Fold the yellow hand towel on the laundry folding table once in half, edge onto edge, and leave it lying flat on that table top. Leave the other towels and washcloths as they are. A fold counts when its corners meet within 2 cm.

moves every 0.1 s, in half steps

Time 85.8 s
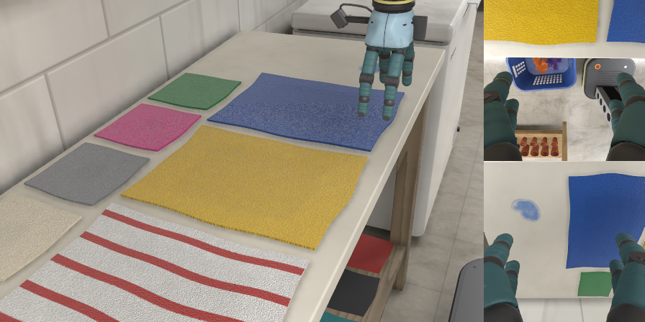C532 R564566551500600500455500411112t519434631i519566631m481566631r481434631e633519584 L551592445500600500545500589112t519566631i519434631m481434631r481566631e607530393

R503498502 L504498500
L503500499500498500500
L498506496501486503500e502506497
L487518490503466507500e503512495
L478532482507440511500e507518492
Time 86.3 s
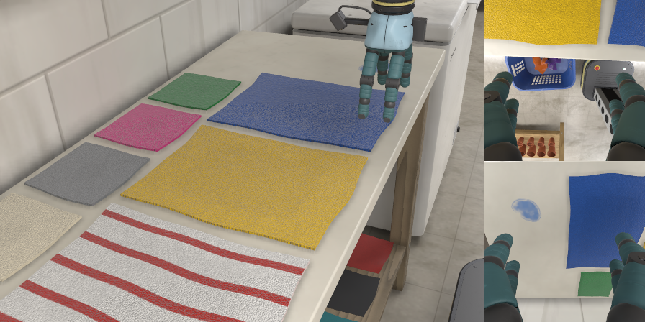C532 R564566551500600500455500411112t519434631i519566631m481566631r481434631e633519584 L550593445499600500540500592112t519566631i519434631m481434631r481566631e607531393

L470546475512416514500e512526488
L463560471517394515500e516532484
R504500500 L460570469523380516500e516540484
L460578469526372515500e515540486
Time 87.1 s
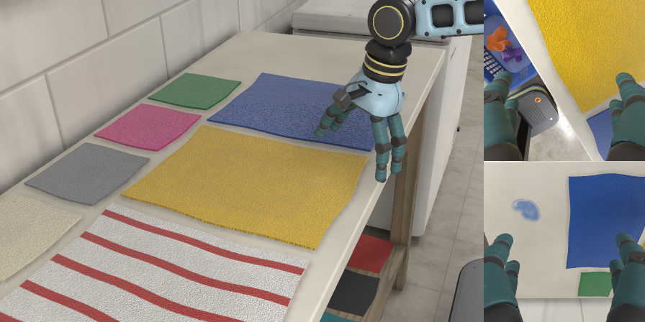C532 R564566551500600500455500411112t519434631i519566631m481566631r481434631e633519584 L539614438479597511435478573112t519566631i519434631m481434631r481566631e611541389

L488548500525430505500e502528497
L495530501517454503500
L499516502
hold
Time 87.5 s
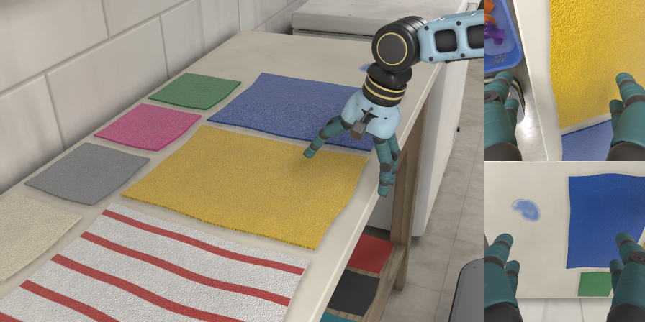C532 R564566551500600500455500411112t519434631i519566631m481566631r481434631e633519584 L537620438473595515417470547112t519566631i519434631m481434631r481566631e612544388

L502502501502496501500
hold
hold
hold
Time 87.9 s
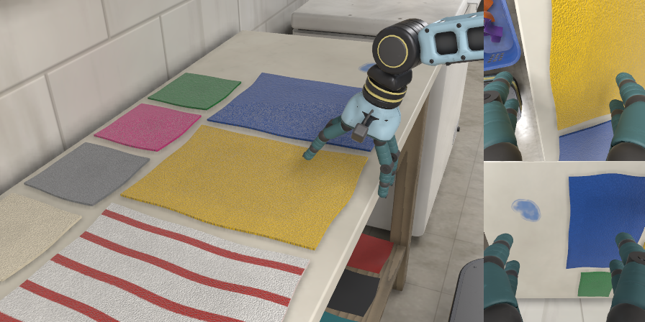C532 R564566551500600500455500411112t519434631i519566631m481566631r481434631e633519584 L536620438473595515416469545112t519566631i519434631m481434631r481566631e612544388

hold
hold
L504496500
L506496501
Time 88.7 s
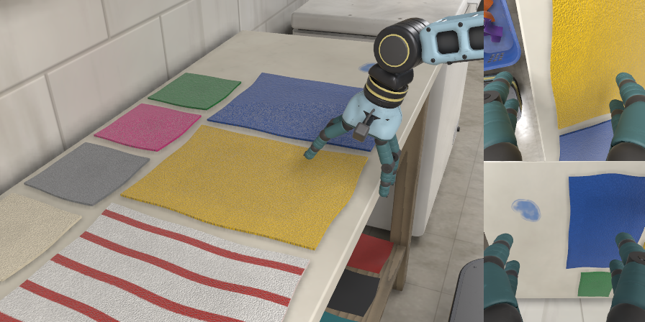C532 R564566551500600500455500411112t519434631i519566631m481566631r481434631e633519584 L537620438473595515416469545112t519566631i519434631m481434631r481566631e612544388

L509512496501500505500t500495500i500505500m500505500r500495500
L516528493506500510500
L520548491509500517500t500495500i500505500m500505500r500495500
L522562490511500521500t500496501i500506502m500506502r500494502
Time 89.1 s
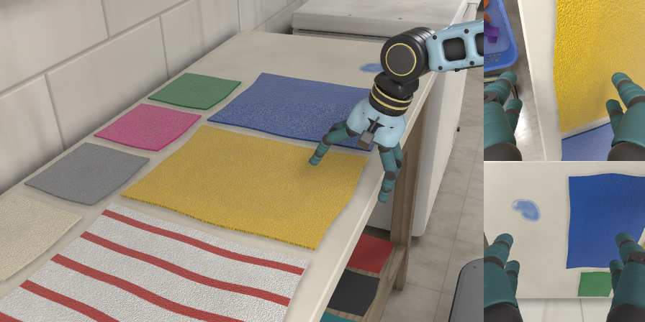C532 R564566551500600500455500411112t519434631i519566631m481566631r481434631e633519584 L538623437469594517417465544106t519561631i519439631m481439631r481561631e614543388

L518564492510500522500t500485503i500523504m500523504r500477504
L515562495511500521500t500494501i500509502m500509502r500491502
L510550499509500517500t500488501i500520501m500520501r500480501
L507538500508500514500t500508498i500489497m500489497r500511497
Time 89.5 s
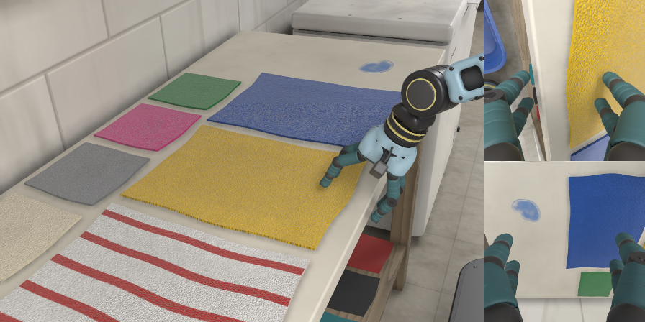C532 R564566551500600500455500411112t519434631i519566631m481566631r481434631e633519584 L540633436459589522422454542080t519550633i519454634m481454634r481546634e615543387

L506524501
Li500485497m500485497r500515497
hold
hold
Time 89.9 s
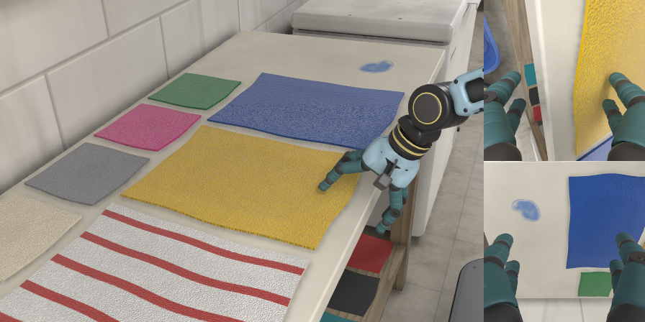C532 R564566551500600500455500411112t519434631i519566631m481566631r481434631e633519584 L540636436456587523424450541100t519559631i519442632m481442632r481558632e615543387

hold
hold
L502500501
L502504501
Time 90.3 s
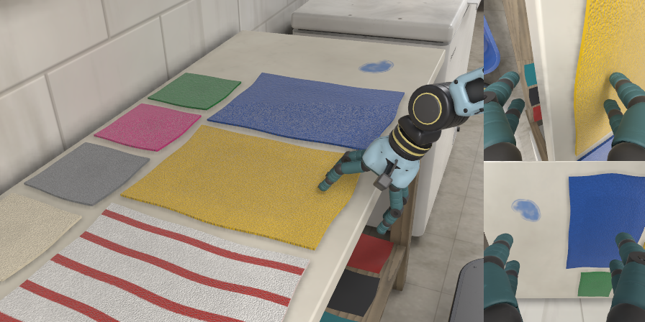C532 R564566551500600500455500411112t519434631i519566631m481566631r481434631e633519584 L540636436456587523424450541101t519559631i519441631m481441631r481559631e615543387

L503508499
L503510499
L503510499
L503510502
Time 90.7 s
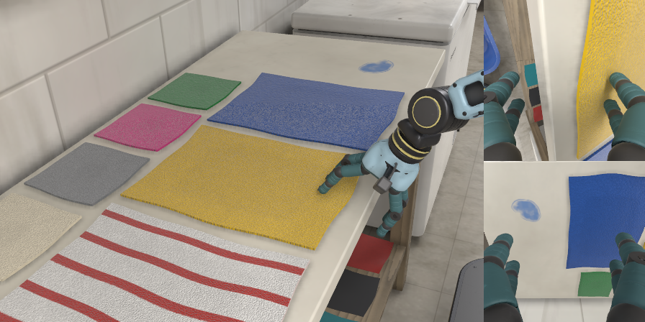C532 R564566551500600500455500411112t519434631i519566631m481566631r481434631e633519584 L540638436456587523424450541101t519559631i519441631m481441631r481559631e614544388

L503512502
L503512502
L502512501
L502498501
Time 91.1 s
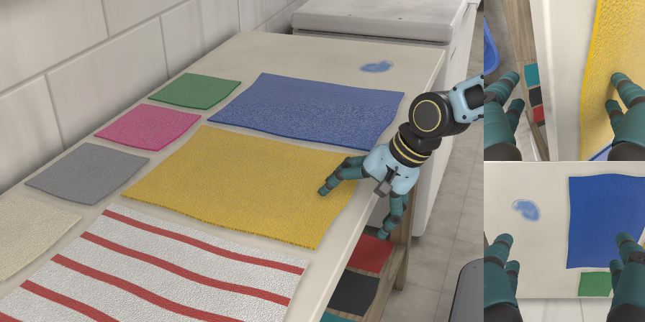C532 R564566551500600500455500411112t519434631i519566631m481566631r481434631e633519584 L540639436455586524424449541103t519560631i519441631m481441631r481561631e614544388

hold
Lr500497501
Lt500498501
Lt500498500
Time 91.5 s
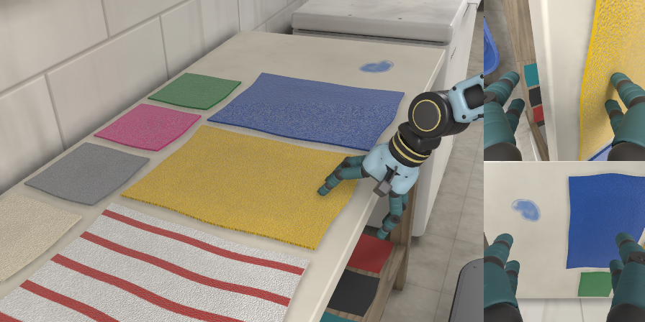C532 R564566551500600500455500411112t519434631i519566631m481566631r481434631e633519584 L540639436455586524424450541102t519560631i519441631m481441631r481560631e614544388

Lt500498500r500497501
hold
L511500497
L524500491499500497500
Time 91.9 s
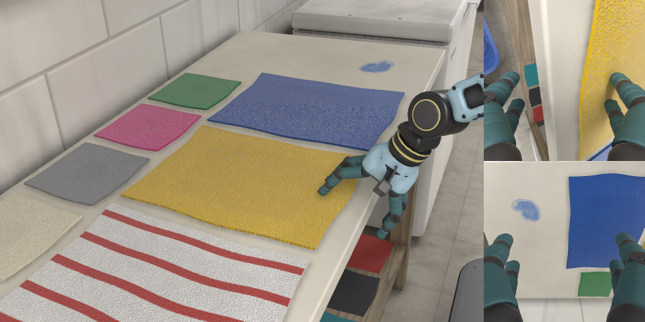C532 R564566551500600500455500411112t519434631i519566631m481566631r481434631e633519584 L540639436456586524424450541102t519559631i519441631m481441631r481560631e614544388

L541502482
L556500473
L566500467t500498501
L570502465
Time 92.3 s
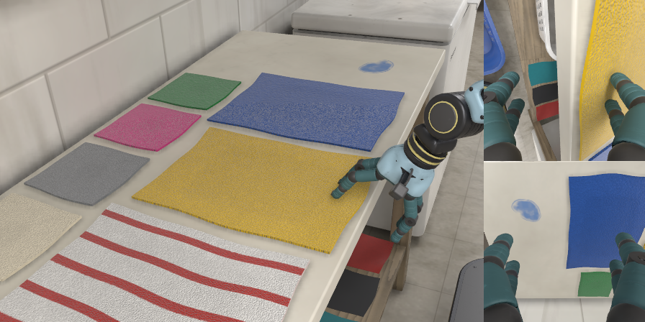C532 R564566551500600500455500411112t519434631i519566631m481566631r481434631e633519584 L547639433456587524423450541102t519560631i519441631m481441631r481560631e619541386

L563502468r500496501
L553502473t500497501
L538502483
hold
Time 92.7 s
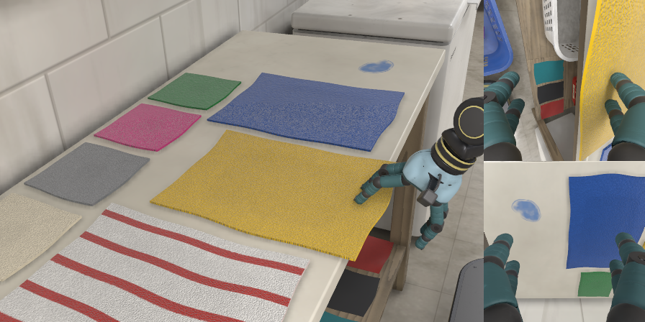C532 R564566551500600500455500411112t519434631i519566631m481566631r481434631e633519584 L555639428456587524423450541102t519560631i519441631m481441631r481560631e625538386

hold
Lr500495501
Lt500496501
hold
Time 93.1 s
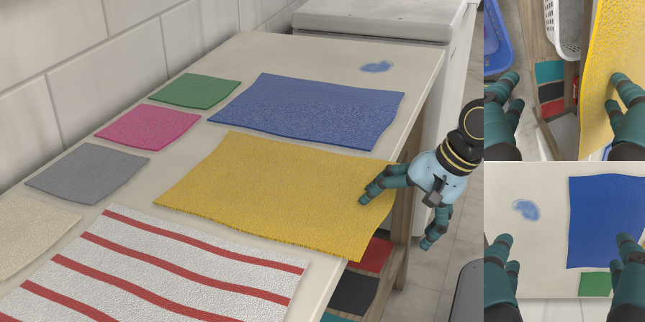C532 R564566551500600500455500411112t519434631i519566631m481566631r481434631e633519584 L556639428456587524424450541102t519560631i519441631m481441631r481560631e626537386

L502498501500500500500
L503494499501500505500
L504488498504500509500
L504494498508500518500r500496500
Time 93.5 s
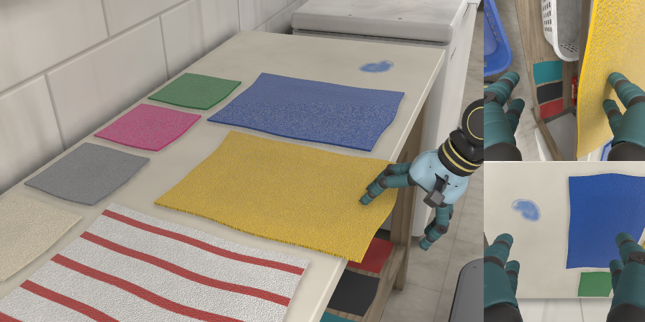C532 R564566551500600500455500411112t519434631i519566631m481566631r481434631e633519584 L556638427454585525425448540099t519557632i519441631m481441631r481557632e627537385

L500500500512500526500t500495500i500504500m500504500r500494500
L495506504517500531500t500497499
L492508509517500534500t500497499i500504500m500504500r500496500
L491508511517500531500t500497500i500504500m500504500r500496500
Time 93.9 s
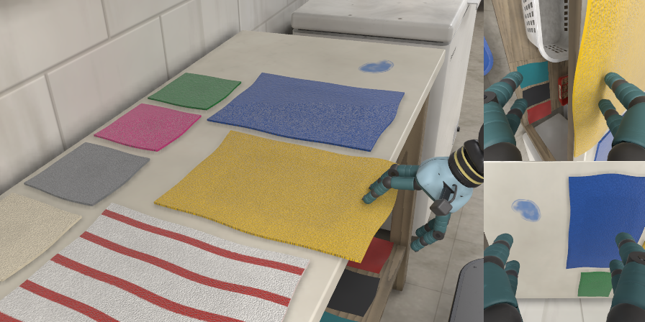C532 R564566551500600500455500411112t519434631i519566631m481566631r481434631e633519584 L554639428441575531434434535091t519553631i519445631m481445631r481551631e635544384

L491506511514500524500t500495500i500504500m500504500r500496500
L494500510509500517500t500495500i500504500m500504500r500496500
L495496509t500496500i500504500m500504500r500496500
L497494505502500504500t500495500i500504500m500504500r500496500
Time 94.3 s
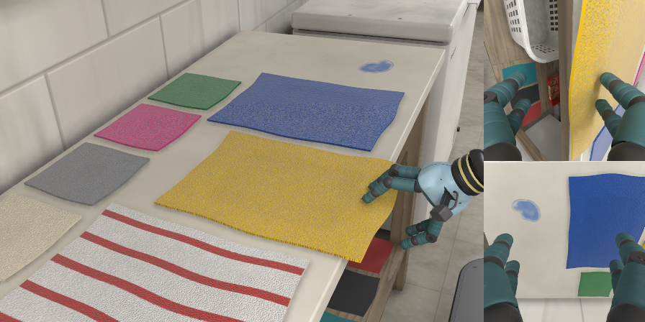C532 R564566551500600500455500411112t519434631i519566631m481566631r481434631e633519584 L553639429435568534440426532081t519547631i519450631m481450631r481547631e642553384

L497492505t500495500i500504500m500504500r500496500e503502499
L498490503t500496500i500504500m500504500r500496500e500500500
L496490502t500495500i500504500m500504500r500496500
L496490502t500495500i500504500m500504500r500496500
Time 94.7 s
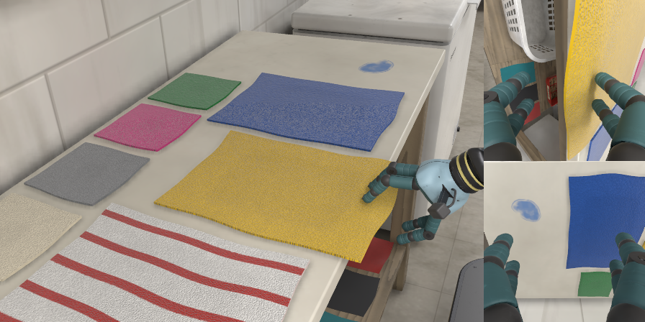C532 R564566551500600500455500411112t519434631i519566631m481566631r481434631e633519584 L552638430435567534440426532071t519541631i519454631m481454631r481543631e642553384

L495490504t500495500i500504500m500504500r500496500
L497490505t500495500i500505500m500504500r500496500
L497490505t500495500m500504500r500496500
L498492503t500495500i500505500m500505500r500496500
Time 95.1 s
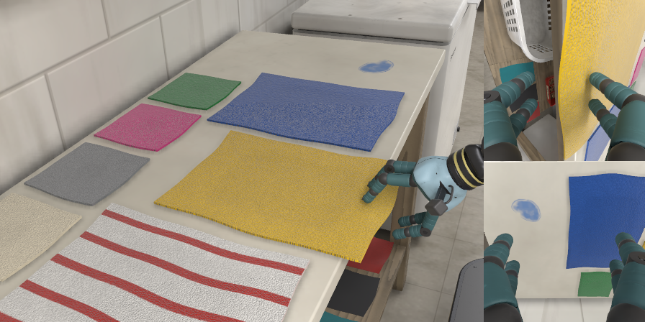C532 R564566551500600500455500411112t519434631i519566631m481566631r481434631e633519584 L551637430435568534440426532060t519535631i519459631m481459631r481538631e641552384

L498492503t500495500i500505500m500505500r500495500
L498490503t500495500i500505500m500505500r500495500
L498490503t500495500i500505500m500505500r500495500
L498490503t500495500i500505500m500505500r500495500
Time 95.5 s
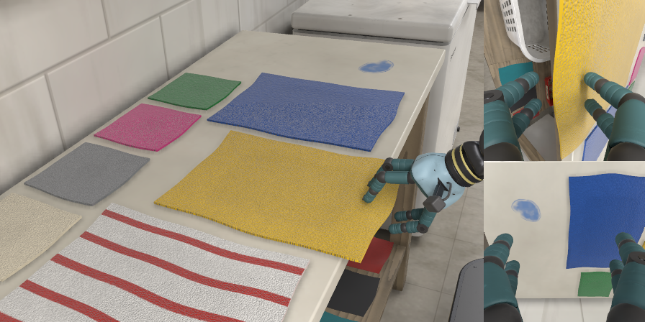C532 R564566551500600500455500411112t519434631i519566631m481566631r481434631e633519584 L550635431435567535441426532048t519529631i519464631m481464631r481533631e641552384

L498492503t500495500i500505500m500505500r500495500
L496492502t500494500i500505500m500505500r500494500
L496490502t500494500i500505500m500505500r500494500
L496490502t500494500i500505500m500505500r500494500
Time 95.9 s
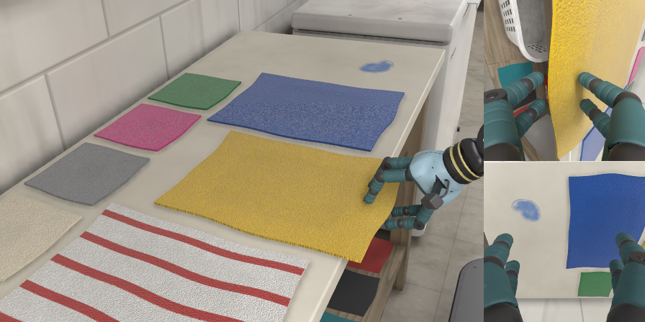C532 R564566551500600500455500411112t519434631i519566631m481566631r481434631e633519584 L549634431435567535440426532035t519522631i519470631m481470631r481527632e640551384

L497490505t500494500i500505500m500505500r500494500
L497492505t500494500i500506500m500506500r500494500
L498492503t500494500i500506500m500506500r500494500
L499490502t500494500i500506500m500506500r500494500
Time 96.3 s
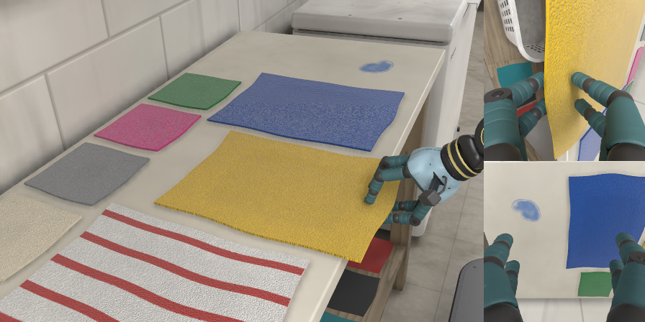C532 R564566551500600500455500411112t519434631i519566631m481566631r481434631e633519584 L549633431435567534440426532022t519514631i519476631m481476631r481520632e640551384

L502490501t500494500i500506500m500506500r500494500
L504490500t500494500i500506500m500506500r500494500
L505492499t500494500i500506500m500506500r500494500
L505492499t500494500i500506500m500506500r500494500
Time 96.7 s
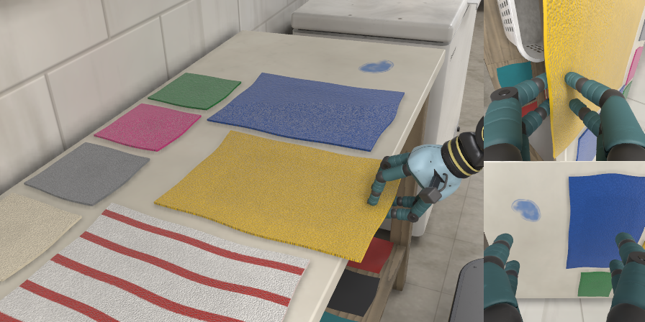C532 R564566551500600500455500411112t519434631i519566631m481566631r481434631e633519584 L549632431435567534440426532008t519507632i519483631m481483631r481513632e640550384

L505492499t500494500i500506500m500506500r500494500
L505492499t500493500i500506500m500506500r500494500
L507492500t500494499i500507500m500506500r500494500
L507492500t500497498i500508499m500506500r500493499
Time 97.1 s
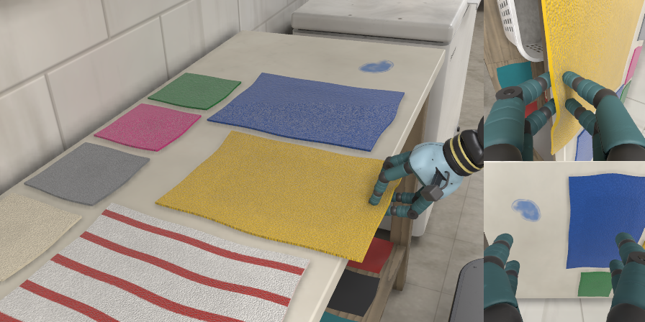C532 R564566551500600500455500411112t519434631i519566631m481566631r481434631e633519584 L549631431435567535441426532004t519505633i519485633m481488632r481508632e640549384

L505492499i500504498m500507499r500492499
L505494499m500508499
Lt500492496i500511496m500510496r500490495
Lt500480489i500529485m500528484r500471482
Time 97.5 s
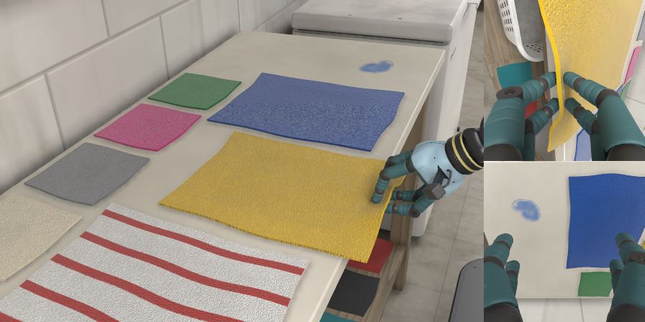C532 R564566551500600500455500411112t519434631i519566631m481566631r481434631e633519584 L550630431435567535441426532002t519505632i519487632m481490633r481508633e641548384

Lt500470479i500543469m500542467r500458465
Lt500466474i500546461m500545459r500454456
hold
Li500544462r500455457
Lm500544460
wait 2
L500494500496500491500
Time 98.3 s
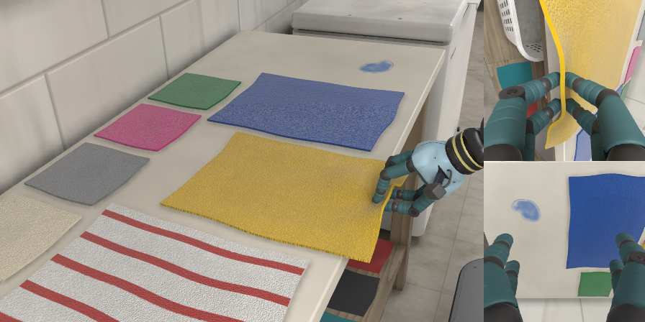C532 R564566551500600500455500411112t519434631i519566631m481566631r481434631e633519584 L550630431435567535441426532000t519504631i519490631m481491632r481507632e641547384

L500490500494498483500
L498486499490498471500
L496482502487496460500
L494482506485496454500
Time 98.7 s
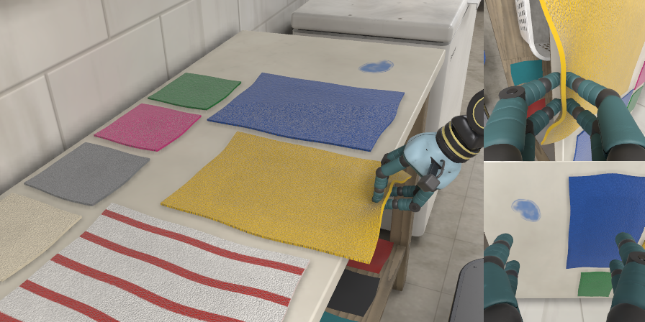C532 R564566551500600500455500411112t519434631i519566631m481566631r481434631e633519584 L549628430445578530430438534000t519504631i519491631m481491632r481507632e633538385

L494482510486496450500
L493482512487498448500
L492480514488498449500i500543463
L487480513489496447500
